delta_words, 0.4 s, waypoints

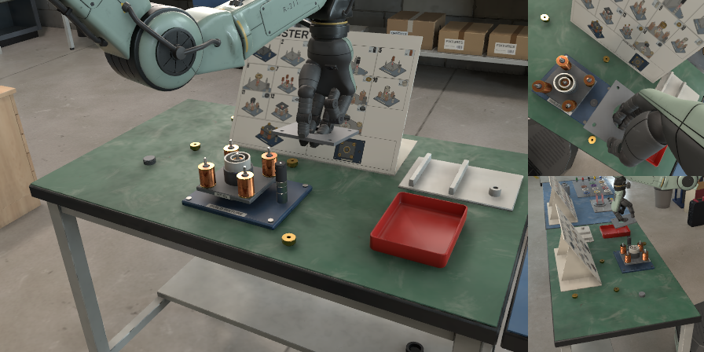R 54 380 861, -34 74 -58, 40 67 62, 11, tips 21 47 145, 31 79 151, 9 76 151, -14 51 67. Base. Camera 565, -2 47 88, 100 5 0

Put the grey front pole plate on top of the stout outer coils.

R left 119 down 14 away 56 tipnear 2 tipleft 1 close 11t502512495i498485496m499487493r500500500 B500500500
